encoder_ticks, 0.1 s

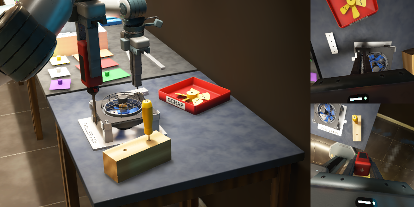R joints 151 63 -111 126 -49 102 -128, 367 -334 357, 0 0 -100, 17 -99 0, 42. L joints 89 22 -81 97 90 -99 81, 604 62 130, 0 1 -100, 12 -99 -1, 7. Torso joints 604. Base. Camera 135 -1433 777, 30 85 -42, 94 -35 -3
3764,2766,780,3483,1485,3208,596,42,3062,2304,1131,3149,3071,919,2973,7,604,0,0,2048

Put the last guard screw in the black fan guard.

3765,2766,781,3482,1486,3208,596,31,3074,2201,1129,3073,3069,920,3000,0,604,0,0,2048
